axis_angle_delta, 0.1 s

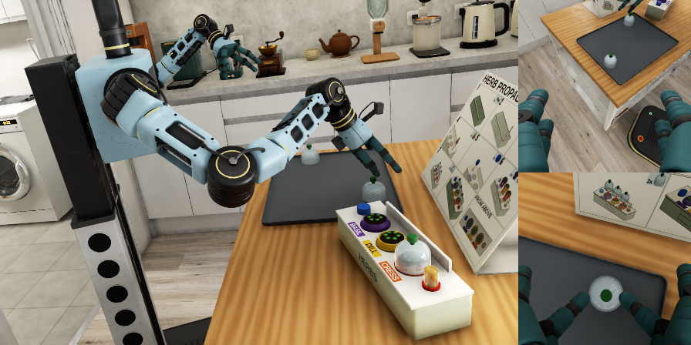R 599 -265 955, 51 -3 -86, -6 -100 0, 112, tips 19 -80 124, 19 79 125, -19 24 131, -19 -24 131. L 406 321 1139, 36 -66 -66, -86 -51 3, 112, tips 19 66 131, 19 -66 131, -19 -66 131, -19 66 131. Camera 160 -1163 1385, 15 91 -39, 96 -22 -15

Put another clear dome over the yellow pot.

right position: 0.1 -0.2 -0.9; thumb: 0.0 0.0 0.0; index: 0.0 0.0 0.0; middle: 0.0 0.1 0.0; ring: 0.0 0.0 0.0
left position: 0.0 0.0 0.0
